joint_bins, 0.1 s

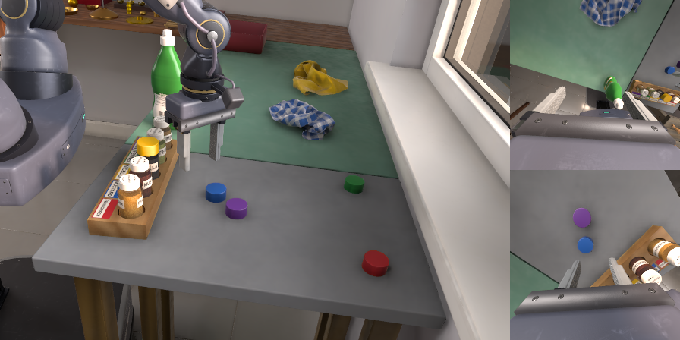R joints -12 28 -14 108 -19 46 68, 436 -220 879, -1 0 -100, -82 -57 0, 54. L joints -19 19 3 80 -20 89 23, 451 157 1111, 0 0 -100, 0 -100 0, 110. Torso joints 477. Base. Camera 415 -882 1259, 15 84 -52, 99 -13 8

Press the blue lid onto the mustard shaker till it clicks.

131 134 128 123 129 125 126 125 128 128 128 128 128 128 128 255 128 128 128 128
